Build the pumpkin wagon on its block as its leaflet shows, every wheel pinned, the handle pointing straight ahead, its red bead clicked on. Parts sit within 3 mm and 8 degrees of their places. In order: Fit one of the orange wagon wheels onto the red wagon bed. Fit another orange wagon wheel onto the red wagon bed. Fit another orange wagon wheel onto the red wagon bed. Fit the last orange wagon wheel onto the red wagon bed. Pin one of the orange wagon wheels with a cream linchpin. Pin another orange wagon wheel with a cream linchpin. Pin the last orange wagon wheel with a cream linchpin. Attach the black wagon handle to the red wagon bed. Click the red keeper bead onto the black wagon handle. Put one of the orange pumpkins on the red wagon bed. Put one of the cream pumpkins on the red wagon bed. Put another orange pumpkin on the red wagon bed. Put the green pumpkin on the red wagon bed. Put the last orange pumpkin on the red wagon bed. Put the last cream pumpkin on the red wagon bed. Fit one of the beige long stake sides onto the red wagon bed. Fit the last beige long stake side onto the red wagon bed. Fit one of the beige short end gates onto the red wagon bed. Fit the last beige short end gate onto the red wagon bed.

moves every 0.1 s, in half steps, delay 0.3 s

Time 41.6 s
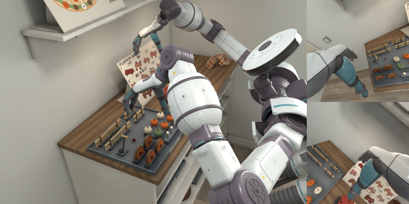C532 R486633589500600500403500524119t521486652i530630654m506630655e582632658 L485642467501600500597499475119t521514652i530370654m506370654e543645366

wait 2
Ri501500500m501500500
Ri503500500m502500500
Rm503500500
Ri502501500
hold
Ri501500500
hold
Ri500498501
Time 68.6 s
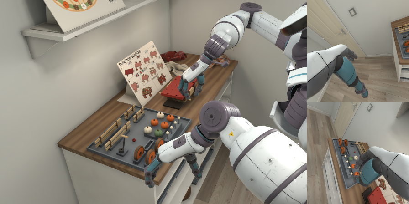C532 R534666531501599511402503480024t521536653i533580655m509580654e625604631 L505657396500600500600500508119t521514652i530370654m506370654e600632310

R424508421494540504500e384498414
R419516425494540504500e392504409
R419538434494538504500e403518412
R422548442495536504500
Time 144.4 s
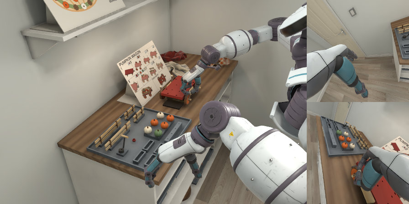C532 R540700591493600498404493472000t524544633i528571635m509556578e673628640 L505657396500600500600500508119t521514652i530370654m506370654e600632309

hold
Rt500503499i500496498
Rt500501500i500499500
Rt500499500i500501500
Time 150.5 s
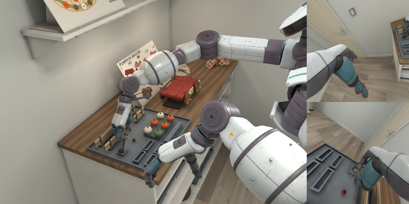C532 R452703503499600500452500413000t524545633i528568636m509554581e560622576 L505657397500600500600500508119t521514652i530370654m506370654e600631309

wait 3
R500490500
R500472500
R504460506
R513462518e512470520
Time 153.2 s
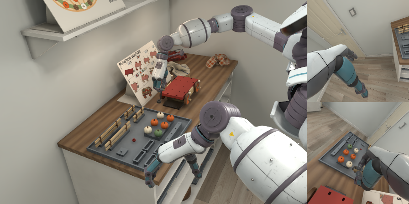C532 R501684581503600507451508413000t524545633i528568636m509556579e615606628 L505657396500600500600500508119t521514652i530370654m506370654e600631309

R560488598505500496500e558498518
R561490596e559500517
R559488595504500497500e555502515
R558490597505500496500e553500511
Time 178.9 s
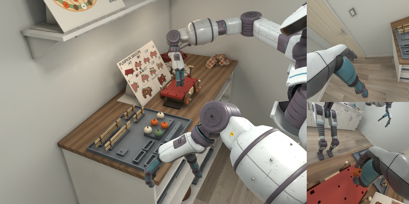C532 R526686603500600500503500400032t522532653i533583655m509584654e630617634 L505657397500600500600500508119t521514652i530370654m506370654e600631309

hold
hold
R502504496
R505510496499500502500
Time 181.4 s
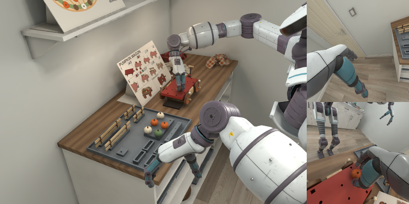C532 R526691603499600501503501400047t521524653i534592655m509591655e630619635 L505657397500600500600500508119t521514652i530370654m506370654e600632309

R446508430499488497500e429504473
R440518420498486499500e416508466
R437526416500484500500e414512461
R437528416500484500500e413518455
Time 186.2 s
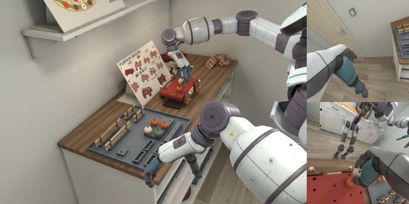C532 R531680602499600499548500412032t522531653i534583654m509583655e622614632 L505657396500600500600500508119t521514652i530370654m506370654e600631309

R502544530
R500544513
R500538504
R500520500
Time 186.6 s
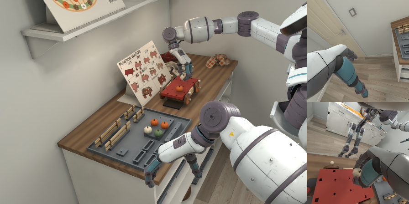C532 R534684616499600499552499414032t522531653i534583654m509583655e625616633 L505657397500600500600500508119t521514652i530370654m506370654e600631309

hold
R500500500
hold
hold
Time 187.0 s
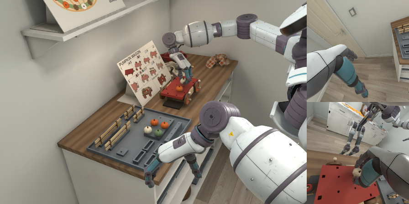C532 R534690617500600499552499414032t522531653i534583654m509583655e624619633 L505657397500600500600500508119t521514652i530370654m506370654e600631309

R500506500501500498500
R499510502
R499512502
R500510500
R500508500
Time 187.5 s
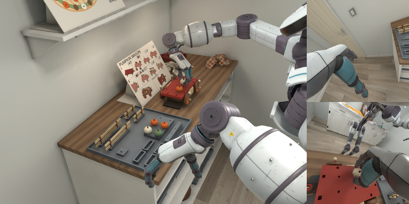C532 R534691617500600500552500414032t522531653i534583654m509583655e624619632 L505657396500600500600500508119t521514652i530370654m506370654e600631309

R500506500
R500504500
hold
hold
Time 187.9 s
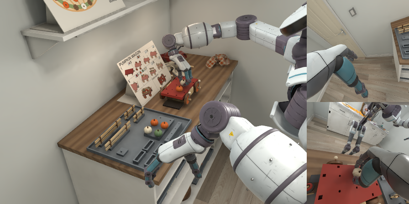C532 R534693617500600500552500414032t522531653i534583654m509583655e623621632 L505657396500600500600500508119t521514652i530370654m506370654e600631309

hold
R500508500t500508498i499496499m500496498
R500514500t500499500i500499500m500499500
Ri500501500m500501500
hold
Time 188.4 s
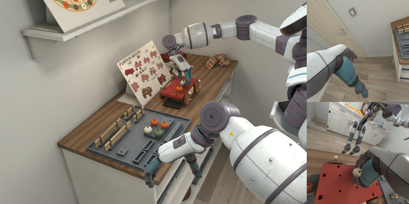C532 R534694617500600500552500414032t522531653i534583654m509583655e623621632 L505657396500600500600500508119t521514652i530370654m506370654e600631309

Rt501500500i500501500m500501500
Rt500499500i500501500m500501500
Rt500495500i500506500m500505500
R500498500t499493500i500507500m500508500
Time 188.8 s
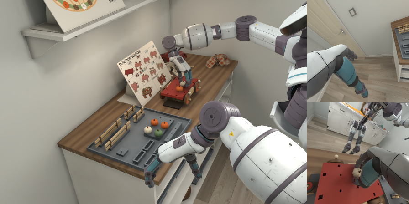C532 R534695617500600500552500414035t522529653i534584654m509585655e623622632 L505657396500600500600500508119t521514652i530370654m506370654e600631309

R500482500t499496500m500506500e500484500
R499464497t500501500i500501500m500501500
R492452485t500499500i500502500m500501500
R485454468500502500500t500499500
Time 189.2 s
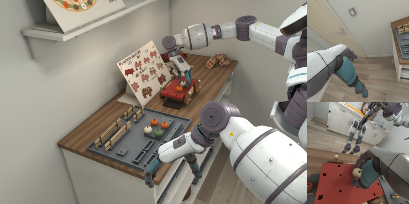C532 R534695617500600500552500414047t521524653i534590654m509591655e623622632 L505657396500600500600500508119t521514652i530370654m506370654e600631309

R475466440501504498500e478484491
R464480417500508500500e472484488
R456492401500510500500e465492485
R453500398500510500500e460502482
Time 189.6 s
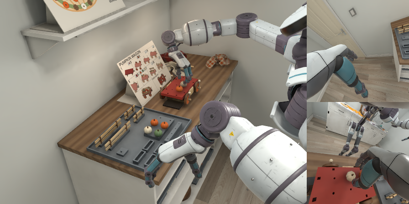C532 R532686613500600500551500414049t521523653i534593654m509593655e623618632 L505657396500600500600500508119t521514652i530370654m506370654e600631309

R453510395500510500500e453506478
R453516395497510501500e455508477
R453518395497512501500e450510475
R453520395499512502500e451510473
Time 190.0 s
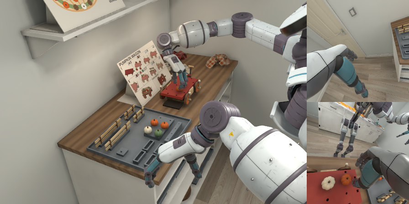C532 R523684592501600501545501411050t521523653i534593654m509593655e615616629 L505657396500600500600500508119t521514652i530370654m506370654e600631309

R453522393499510502500e448512469
R454524396499510502500e448512466
R454528396499512502500e448512465
R455528399499512502500e448516462
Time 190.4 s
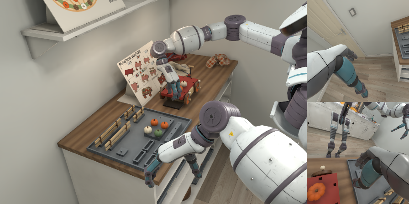C532 R513688570501600501538501407050t521523653i534593654m509593655e604617623 L505657397500600500600500508119t521514652i530370654m506370654e600631309

R458530407499510502500e449520463
R463532418e456518464
R474532442499504502500e467518472
R482522464e480512481
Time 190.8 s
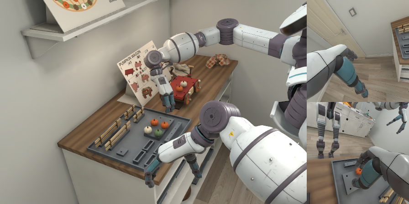C532 R504694549501600501530501405050t521523653i534593654m509593655e593619615 L505657396500600500600500508119t521514652i530370654m506370654e600631309

R494516486e492510494
R497506496e500504500
Re502502501
hold
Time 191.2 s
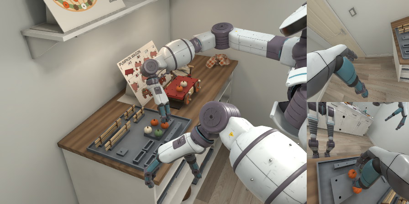C532 R499699538501600501528501404050t521523653i534593654m509593655e585623608 L505657396500600500600500508119t521514652i530370654m506370654e600631309

hold
hold
hold
R505512498t500501500m500499499
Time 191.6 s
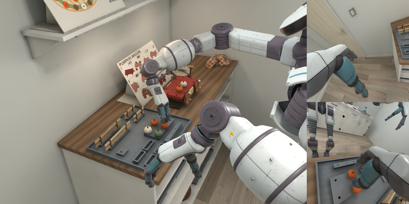C532 R499700538500600501528501404050t521523653i534593654m509593655e585623608 L505657396500600500600500508119t521514652i530370654m506370654e600631309

R509526496497500501500t500506499i499498500m500497499
R512542495t500502500i500499500m500498500
R512546495t500502500i500499500e503520504
R508542497t500507499i500496499m500497499
R503530499t500501500i500497500m500498500
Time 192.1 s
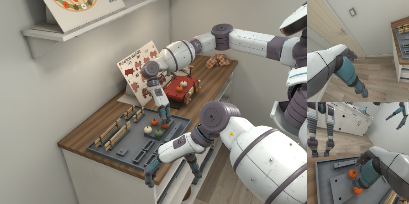C532 R500702537500600500528500404047t521525653i534592654m509592654e585625609 L505657396500600500600500508119t521514652i530370654m506370654e600631309

R500514500t500503500i500497500m500496500
Rt500501501i500497501m500496501
Ri500496500m500496500
Rt500503500i500496500m500495500
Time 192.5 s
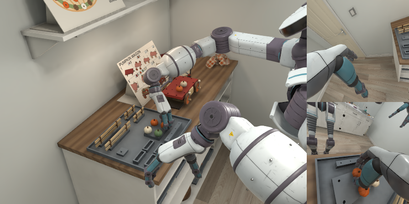C532 R501710536500600500528500404039t522530652i534589654m509589654e585629609 L505657396500600500600500508119t521514652i530370654m506370654e600632309

Rt500499500i500495500m500501500
Rt500501500i500501500m500499500
Rt500508498i499498499m500496498
Rt501514497i499496499m500493498
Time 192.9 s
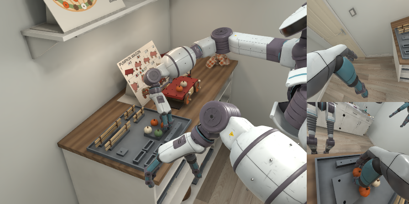C532 R501711536500600500528500404035t522530653i534585654m509585655e585630609 L505657396500600500600500508119t521514652i530370654m506370654e600632309

Ri499495499m500494498
hold
R500498500i500495499
R500482500
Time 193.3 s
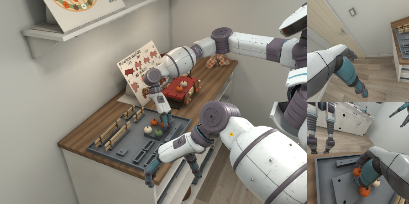C532 R501711536500600500528500404033t522531653i533585654m509585654e585630609 L505657396500600500600500508119t521514652i530370654m506370654e600632309

R500462500
R502444505e506466505
R507438517e512462511
R516436539e528460523
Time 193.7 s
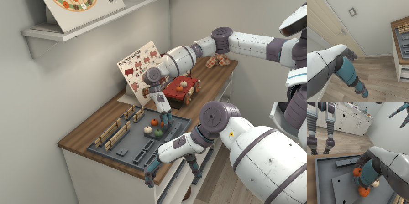C532 R501709536500600500528500404032t522532653i534584654m509585654e586629609 L505657397500600500600500508119t521514652i530370654m506370654e600632309

R527446561e541472534
R534450583t501513497i499494499m500493498e554478543
R539456594t501515497i499493499m500492498e560480544
R542462598t501517496i499492498m500491497e564480542
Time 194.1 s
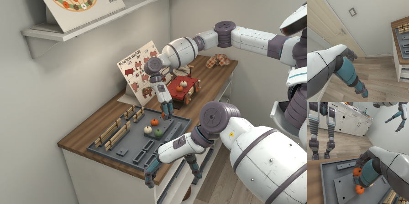C532 R504696542500600500528500404032t522532653i534584654m509585654e589622612 L505657396500600500600500508119t521514652i530370654m506370654e600631309

R541464600e560484537
R543474601t501516496e559492534
R542478602e558492532
R541476604e560488528
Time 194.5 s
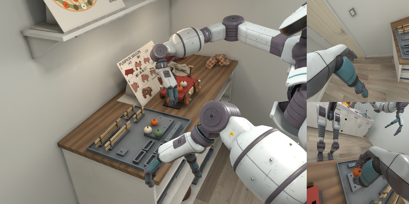C532 R512687561499600499528500404032t522532653i534584654m509584654e602617621 L505656397500600500600500508119t521514652i530370654m506370654e600632309

R544480603e554492526
R544482603e553492523
R545486601e548496520
R542484602e552494517
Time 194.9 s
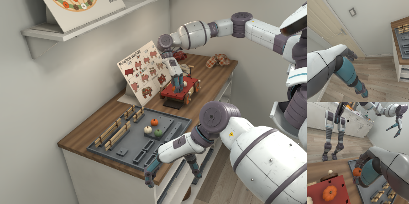C532 R521682582499600499528499404032t522532653i534583654m509584654e615615628 L505657396500600500600500508119t521514652i530370654m506370654e600632309

R542490602e542498515
R543494605e538500513
R544502603e535500511
R540510597e531506509
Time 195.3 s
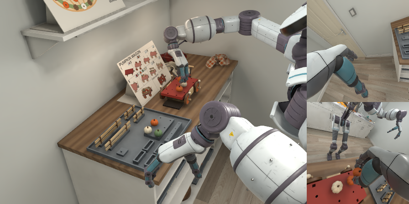C532 R530679604499600499528499404032t522532653i534583654m509584654e626614633 L505657396500600500600500508119t521514652i530370654m506370654e600631309

R535520585e526510506
R524534559e512514504
R513544536e506514501
R504548513e500518500
